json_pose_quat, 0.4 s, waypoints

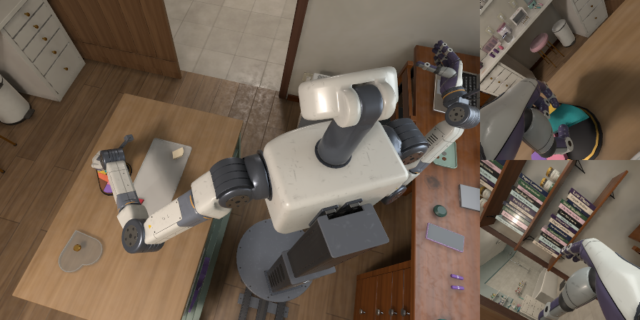R 347 -491 468, 87 48 9, 48 -88 3, 96, tips 15 -12 123, 21 106 124, 4 106 125, -13 107 122, -28 104 102. L 447 644 40, 0 -1 -100, -69 -73 0, 19, tips 17 -23 107, 17 -69 108, 6 -45 63, -10 -42 56, -22 -42 51. Base. Camera -196 283 1164, 43 -12 -90, -26 -97 1
{"right": {"position": [0.347, -0.491, 0.468], "rotation": [0.172, -0.652, -0.178, -0.717], "gripper": 0.096, "thumb": [0.015, -0.012, 0.123], "index": [0.021, 0.106, 0.124], "middle": [0.004, 0.106, 0.125], "ring": [-0.013, 0.107, 0.122], "little": [-0.028, 0.104, 0.102]}, "left": {"position": [0.447, 0.644, 0.040], "rotation": [0.004, 0.929, -0.369, 0.004], "gripper": 0.019, "thumb": [0.017, -0.023, 0.107], "index": [0.017, -0.069, 0.108], "middle": [0.006, -0.045, 0.063], "ring": [-0.010, -0.042, 0.056], "little": [-0.022, -0.042, 0.051]}, "base": [0.000, 0.000, 0.000]}

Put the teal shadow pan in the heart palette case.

{"right": {"position": [0.347, -0.492, 0.467]}, "left": {"position": [0.448, 0.648, 0.028], "rotation": [0.002, 0.938, -0.348, 0.001], "gripper": 0.004, "thumb": [0.017, -0.028, 0.105], "index": [0.018, -0.063, 0.106]}}
